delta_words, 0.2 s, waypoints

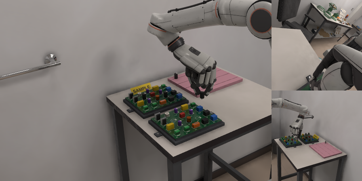R 205 562 1102, 5 100 0, 88 -4 -47, 2, tips 21 50 176, 22 82 178, 10 65 89, -14 60 80, -31 60 72. Base. Camera 654, -4 44 90, 100 8 0

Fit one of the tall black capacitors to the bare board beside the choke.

R left 16 down 1 near 42 tipnear 1 cw 18 close 2t501508497i501491497m500500500r499500501l501500500 B500500500
